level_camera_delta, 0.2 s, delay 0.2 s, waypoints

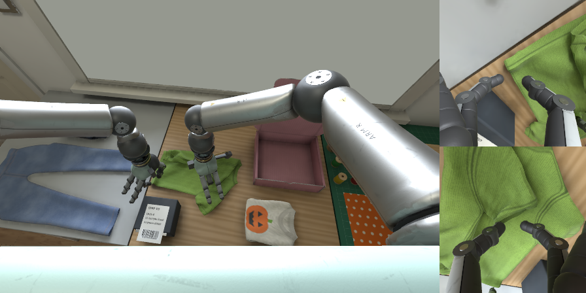R -48 708 317, 2 100 -5, 34 -5 -94, 22, tips 0 -20 145, 23 102 129, 0 19 147, -23 103 129. L -248 696 299, -3 100 -2, 71 3 70, 26, tips 0 23 145, 23 -103 129, 0 -21 147, -23 -101 131. Base. Head 0 57. Camera 748, 0 84 54, 100 0 0

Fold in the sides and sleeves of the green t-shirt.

R495480485502524500502t500499500i500500500m500501500r500500500 L499500500500499500499t500500500i500500500m500500500r500499499 B499500500
